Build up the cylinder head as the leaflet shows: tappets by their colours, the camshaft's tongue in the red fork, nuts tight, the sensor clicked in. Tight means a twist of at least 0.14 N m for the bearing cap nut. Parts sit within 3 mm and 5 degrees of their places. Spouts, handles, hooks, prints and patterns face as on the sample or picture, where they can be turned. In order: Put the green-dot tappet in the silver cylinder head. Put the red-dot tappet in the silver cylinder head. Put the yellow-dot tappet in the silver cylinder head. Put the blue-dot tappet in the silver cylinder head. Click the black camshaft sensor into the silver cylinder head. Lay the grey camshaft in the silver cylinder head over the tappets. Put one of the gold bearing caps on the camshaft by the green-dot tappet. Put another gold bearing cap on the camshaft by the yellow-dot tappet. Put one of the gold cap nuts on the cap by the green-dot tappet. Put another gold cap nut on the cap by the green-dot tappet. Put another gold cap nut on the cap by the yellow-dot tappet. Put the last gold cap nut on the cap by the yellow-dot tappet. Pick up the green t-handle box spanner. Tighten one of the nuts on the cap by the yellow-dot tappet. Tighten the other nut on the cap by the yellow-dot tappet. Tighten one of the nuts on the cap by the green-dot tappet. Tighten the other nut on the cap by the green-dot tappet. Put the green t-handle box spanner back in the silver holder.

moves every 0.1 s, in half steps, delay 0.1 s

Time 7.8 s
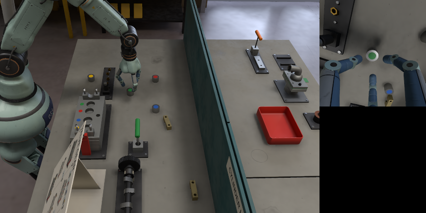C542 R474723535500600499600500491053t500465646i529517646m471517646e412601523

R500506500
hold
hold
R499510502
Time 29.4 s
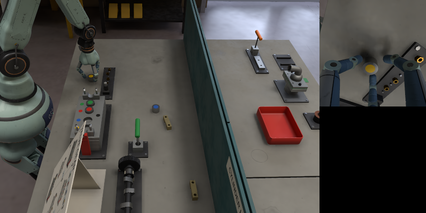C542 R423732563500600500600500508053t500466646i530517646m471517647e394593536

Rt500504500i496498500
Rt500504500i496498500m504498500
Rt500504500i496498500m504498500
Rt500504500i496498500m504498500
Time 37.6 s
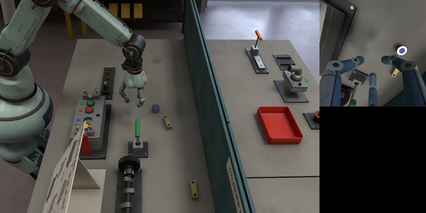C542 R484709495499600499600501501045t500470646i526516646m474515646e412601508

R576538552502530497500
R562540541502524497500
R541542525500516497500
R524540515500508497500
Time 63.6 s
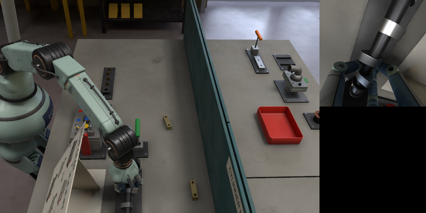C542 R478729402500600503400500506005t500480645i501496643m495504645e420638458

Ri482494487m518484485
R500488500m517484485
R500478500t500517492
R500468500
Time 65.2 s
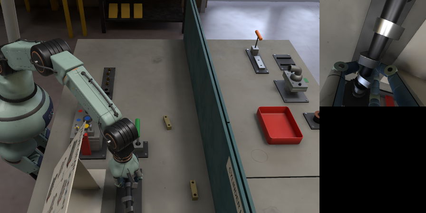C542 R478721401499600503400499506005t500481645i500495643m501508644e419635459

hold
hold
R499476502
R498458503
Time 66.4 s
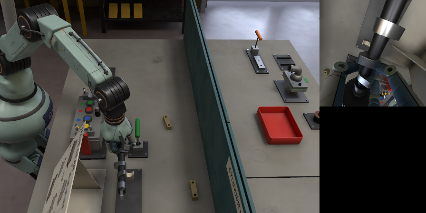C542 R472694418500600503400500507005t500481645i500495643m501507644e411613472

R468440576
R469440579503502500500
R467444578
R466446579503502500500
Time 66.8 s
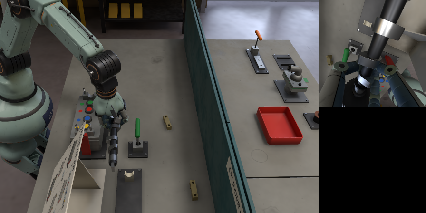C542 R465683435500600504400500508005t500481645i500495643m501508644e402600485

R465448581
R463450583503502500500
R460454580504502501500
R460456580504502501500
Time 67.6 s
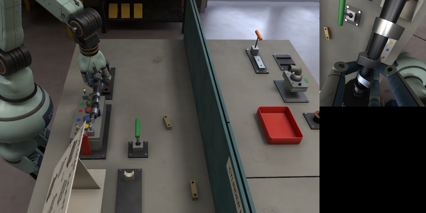C542 R447669470499600508401498511005t500481645i500495643m501508644e379585509

R447514575506502499500
R448528566506502499500t500516492i480494485
R455542554
R463550543503502500500
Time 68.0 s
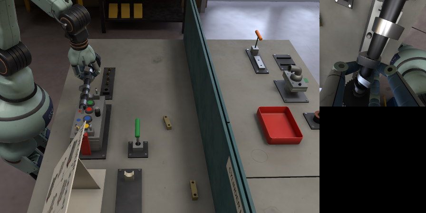C542 R436675485499599510401498514005t500481645i500495643m501508644e366583517

R478550523
R490552510
R499560502
R500566500
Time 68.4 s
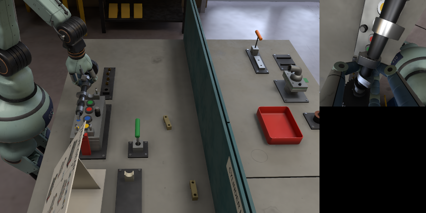C542 R432689490499599511401497514005t500481645i500495643m501508644e365582517

R498556499
R497542500
R498526499
R498514499
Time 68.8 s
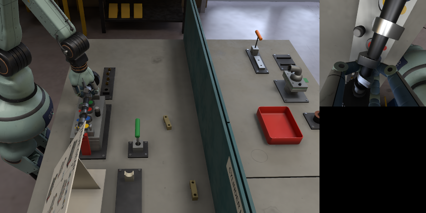C542 R432702490499599511401497514005t500481645i500495643m501508644e373584513

R500502500
hold
hold
hold
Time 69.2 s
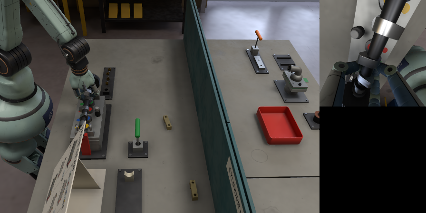C542 R432705490499599511401497514005t500481645i500495643m501508644e375584512

hold
R500496500497500500500
R502500501
R502500501499498502500
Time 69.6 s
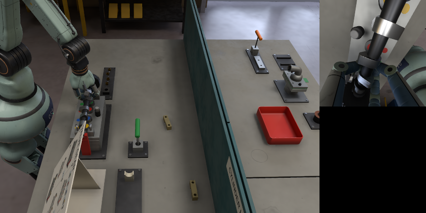C542 R432706490498599510401497514005t500481645i500495643m501508644e376584512

R501500498
R501500498498500499500
R500500500
R499500502
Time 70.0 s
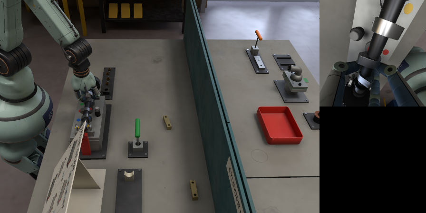C542 R432708490497600509401496514005t500481645i500495643m501508644e378585511

R497500500
R498500499
R500500500
R500500500
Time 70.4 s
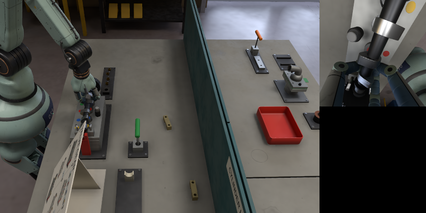C542 R432710490497600509401496514005t500481645i500495643m501508644e379585511

R500500500
R497504500
R500490500t500515493
R497490500
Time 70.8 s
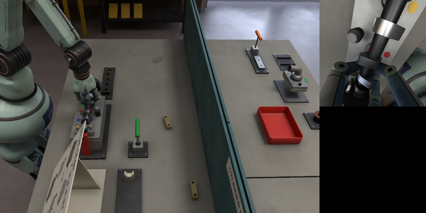C542 R432710490498600509401497514005t500482644i500495643m501508644e380585510

R500492500
hold
hold
hold
R500500500500500500500t500513494i483494488m513485488
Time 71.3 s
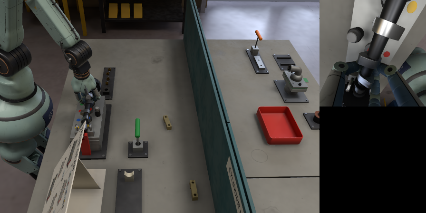C542 R432710490498600509401496514005t500481645i500495643m501508644e380585510

R497500500t500506498i493497496m506493496
R497500500t500499500i501500500m499500500
Rt500497501i502501500m498501500
Rt500495500i503501499m495501499
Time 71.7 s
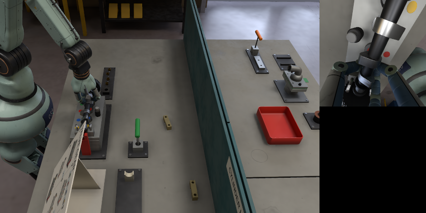C542 R432710490498600509401497514006t500481644i502497645m501511645e380585510

Rt500488501i517511500m485505500
R500500500t500486502i521515500m484503501
Rt500488502i521515499m485501502
Rt500497501i510508501m491499502
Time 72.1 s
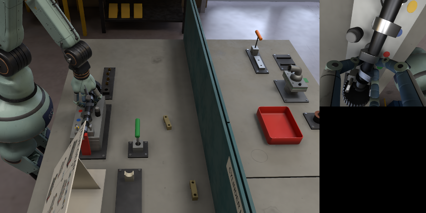C542 R432710490498600509401496514031t500468646i518508645m487514645e380585510

Rt500505501i501502502m493500502
Rt500510500i496498502m492499501
Rt500509500m491499501
Rm491499501
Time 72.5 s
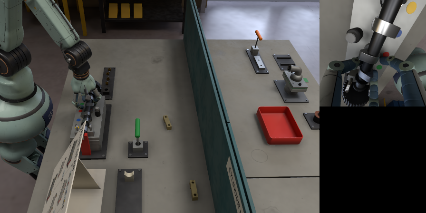C542 R432710490498600509401496513034t500472647i522513647m484513646e380585510

Rt500500499i503502500m486501501
R500498503500490500500t500493499i508505500m479504501
R502494504498476499500t500492499i508505500m477504501
R502494504498474499500m478505500
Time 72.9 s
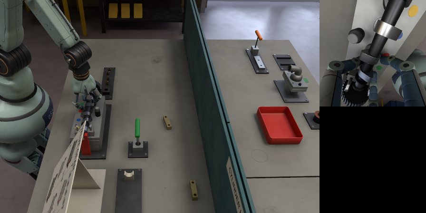C542 R432710489498599510400497507043t500469647i526515647m477515646e380585510

R503494502500478497500t500498500m483503500
R502492501501486498500t500501500
R502490501t500501500m490502501
R500482503m492501501
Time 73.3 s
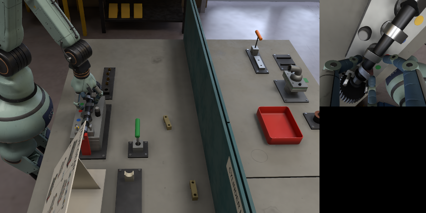C542 R433708489498600510400498492056t500466646i529517647m465517646e379585511

R500472503m495501501
R502464501498500499500m500500501
R503462500498498499500m503499501
R513466500500488500500m505498501
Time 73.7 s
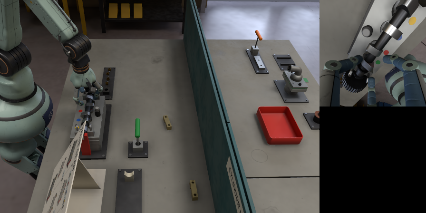C542 R433702490498600509400499492059t500466646i529517647m460519647e375584512

R526472499500478500500m508498500
R538482499500466497500m508499499
R547490497501456496500
R557498497499446494500
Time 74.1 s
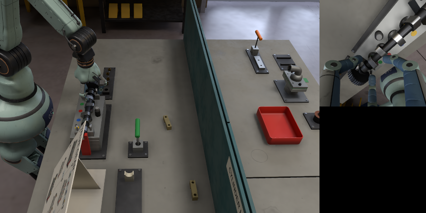C542 R439696489498600508404500472054t500466646i529517647m468517647e375584513

R567502497499436494500
R571508498499432494500
R574512498500432493500
R574514498500432493500
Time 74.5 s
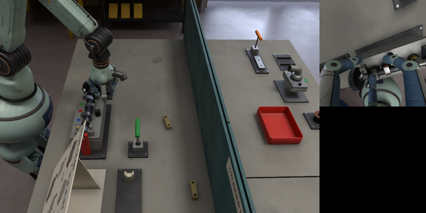C542 R453697489498600507428503431053t500466646i529517647m470517646e385587509

R572516497499430494500
R572518497499432494500
R571520498499432494500
R571520498499432494500
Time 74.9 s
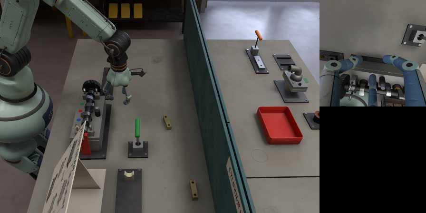C542 R470701488498600505472505404053t500466646i529517647m470517646e398593506

R571522498499432494500
R572522497499432494500
R571522495499432494500
R571524498499432494500
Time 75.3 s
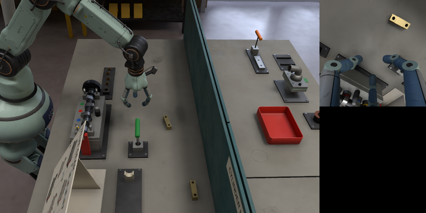C542 R485705488499600504523504403053t500466646i529517647m470517646e411601504

R571524498498432496500
R571524498498432496500
R572526497498432496500
R570526497500432497500
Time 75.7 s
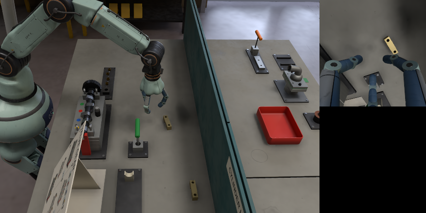C542 R501711488499600503569502427053t500466646i529517647m470517646e423611503

R571526498500432497500
R571526498498432496500
R570526497497434498500
R560524497498442499500
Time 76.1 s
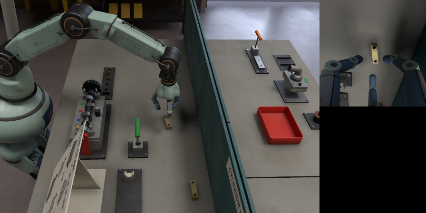C542 R517716487500600501596501471053t500466646i529517647m470517646e434626502

R550520497500452497500
R538514499500464497500
R526510499498476499500
R514506501498488499500
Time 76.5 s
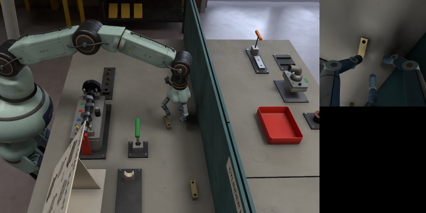C542 R527720487500600501600500503053t500466646i529517647m470517646e442641501

hold
hold
hold
hold
